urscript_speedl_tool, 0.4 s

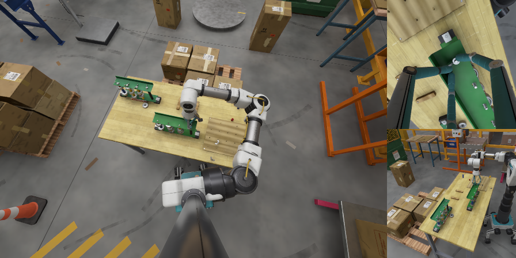R -24 858 366, -1 100 1, -94 0 -34, 19, tips 0 -5 196, 29 -1 200, -11 7 199. Base. Camera 1045, 0 94 35, 100 0 0

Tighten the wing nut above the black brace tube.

speedl(in_tool([0.017, 0.003, -0.050, 0.00, 0.00, -0.09]), a=5)
rq_move(214)
set_thumb([0.000, -0.019, 0.003])
set_index([-0.006, 0.013, 0.000])
set_middle([-0.005, 0.003, 0.000])
set_base([-0.002, 0.001, -0.001])
